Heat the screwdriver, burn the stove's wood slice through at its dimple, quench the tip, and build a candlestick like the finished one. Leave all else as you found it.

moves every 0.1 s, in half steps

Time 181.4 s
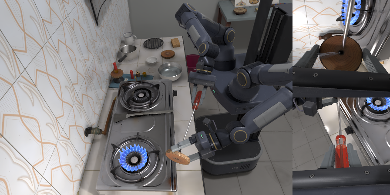C543 R538665407471572437409500542025e542613521 L511675353407535486535594502092e629614382

hold
R501498503
hold
hold
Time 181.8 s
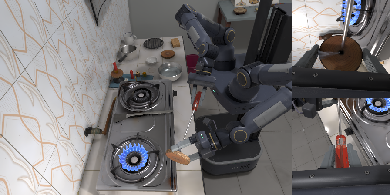C543 R538665407471572437409500542025e542613521 L511675353407535486535594502092e629614382

hold
R500498496
R497498488
R494500484
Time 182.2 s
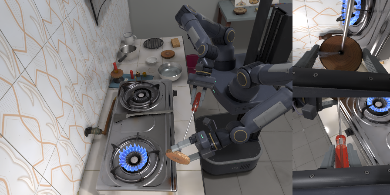C543 R537665405471572437409500542025e542614519 L511675353407535486535594502092e629614382

R494500484
R494500484
R495502485
R493500486
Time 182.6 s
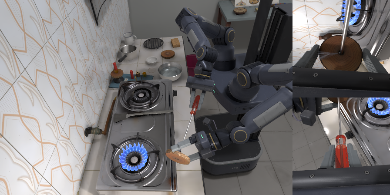C543 R535666401471572437409500542025e542616516 L511675353407535486535594502092e629614382

R494500489
R494500493
hold
hold
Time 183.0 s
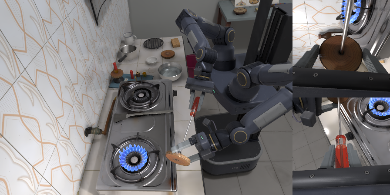C543 R535666400471572437409500541025e542617515 L511676351408535485535594502092e629614381

hold
hold
hold
hold
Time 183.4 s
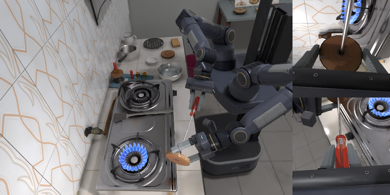C543 R535666400471572437409500541025e542617515 L511676351408535485535594502092e629614381

hold
hold
hold
hold
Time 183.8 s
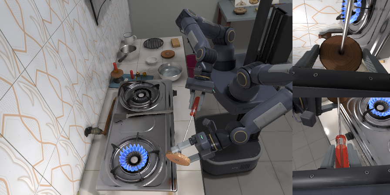C543 R535666400471572437409500541025e542617515 L511676351408535485535594502092e629614381

hold
hold
hold
hold
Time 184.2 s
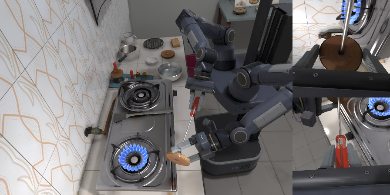C543 R535666400471572437409500541025e542617515 L511676351408535485535594502092e629614381

hold
hold
hold
hold
